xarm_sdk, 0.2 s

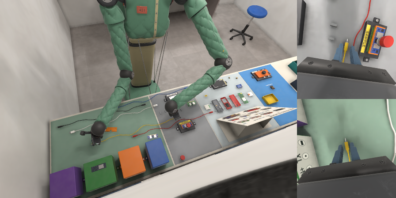R 778 -485 861, 12 -40 -91, -98 -17 -6, 22. L 674 168 861, 0 42 -91, 99 14 6, 22. Base. Camera 1081 -189 1949, -47 12 -87, 17 98 5
right.set_servo_cartesian([777.6, -484.9, 861.1, -176.3, -24.3, -81.8])
right.set_gripper_position(173)
left.set_servo_cartesian([674.4, 168.0, 861.2, 176.1, -24.2, 99.6])
left.set_gripper_position(172)
base.move(0.0, 0.0, 0.0)

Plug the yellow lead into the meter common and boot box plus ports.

right.set_servo_cartesian([781.3, -485.8, 844.8, -179.4, -25.2, -81.3])
left.set_servo_cartesian([676.7, 170.9, 844.7, 179.6, -25.3, 99.0])
